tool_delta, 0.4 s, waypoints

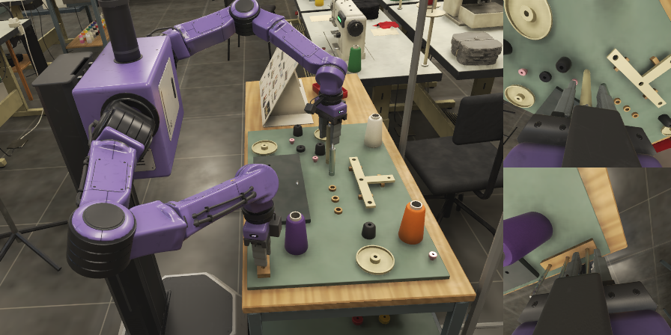R -32 722 686, 0 100 0, -25 0 -97, 26. L 186 681 1121, 0 100 0, 51 0 -86, 42. Base. Camera 1589, -4 57 82, 100 8 0

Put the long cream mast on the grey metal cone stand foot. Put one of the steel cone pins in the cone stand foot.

R500500508500500500500 L500500508500500500500 B500500500
